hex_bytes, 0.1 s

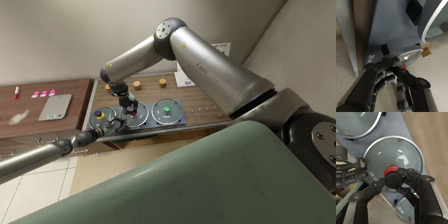R -236 616 384, 0 100 1, 33 -1 94, 35, tips 0 -23 144, 23 21 146, 0 31 147, -23 15 144. L -288 659 313, 49 58 65, -51 -42 75, 0, tips 0 10 141, 23 7 141, 0 -3 144, -23 2 144. Base. Camera 738, 0 86 51, 100 0 0

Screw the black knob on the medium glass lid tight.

8037FD7FE8038098E2D578008008008008008008008008008008008007FE8047F8800800800FFF8008348208007E68128007DE80F8007E7810800800800
